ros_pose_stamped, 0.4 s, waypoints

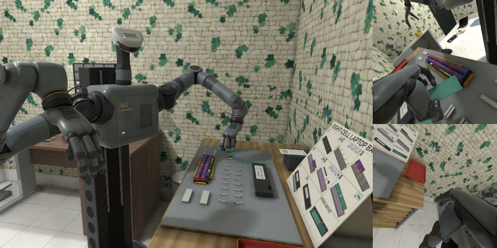R 399 -404 238, 0 -1 -100, 100 -1 0, 96, tips 17 -13 122, 29 106 123, 6 107 125, -18 107 121. L 375 348 70, 1 -3 -100, -15 99 -3, 19, tips 17 -22 108, 26 -69 109, 6 -45 65, -13 -42 58. Base. Camera 931 -695 461, -60 77 -22, 79 62 2
right_pose: {position: {x: 0.3991, y: -0.4040, z: 0.2375}, orientation: {x: 0.709, y: 0.705, z: -0.002, w: 0.003}}
right_gripper: {position: 0.0960}
right_thumb: {thumb_x: 0.0169, thumb_y: -0.0127, thumb_z: 0.1219}
right_index: {index_x: 0.0291, index_y: 0.1060, index_z: 0.1235}
right_middle: {middle_x: 0.0056, middle_y: 0.1070, middle_z: 0.1246}
right_ring: {ring_x: -0.0180, ring_y: 0.1068, ring_z: 0.1211}
left_pose: {position: {x: 0.3746, y: 0.3482, z: 0.0703}, orientation: {x: -0.077, y: 0.997, z: -0.016, w: 0.005}}
left_gripper: {position: 0.0188}
left_thumb: {thumb_x: 0.0171, thumb_y: -0.0217, thumb_z: 0.1080}
left_index: {index_x: 0.0260, index_y: -0.0692, index_z: 0.1094}
left_middle: {middle_x: 0.0056, middle_y: -0.0448, middle_z: 0.0653}
left_ring: {ring_x: -0.0134, ring_y: -0.0418, ring_z: 0.0581}
base: {forward: 0.0000, left: 0.0000, turn_left: 0.000}

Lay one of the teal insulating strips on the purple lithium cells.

right_pose: {position: {x: 0.3995, y: -0.4042, z: 0.2372}, orientation: {x: 0.707, y: 0.707, z: 0.000, w: 0.000}}
right_thumb: {thumb_x: 0.0168, thumb_y: -0.0127, thumb_z: 0.1219}
right_index: {index_x: 0.0291, index_y: 0.1059, index_z: 0.1235}
left_pose: {position: {x: 0.3506, y: 0.3071, z: 0.0665}, orientation: {x: 0.154, y: 0.988, z: -0.016, w: -0.002}}
left_gripper: {position: 0.0036}
left_thumb: {thumb_x: 0.0171, thumb_y: -0.0249, thumb_z: 0.1063}
left_index: {index_x: 0.0249, index_y: -0.0638, index_z: 0.1073}
left_middle: {middle_x: 0.0056, middle_y: -0.0448, middle_z: 0.0652}
left_ring: {ring_x: -0.0132, ring_y: -0.0410, ring_z: 0.0585}
base: {forward: 0.0002, left: 0.0000, turn_left: 0.000}
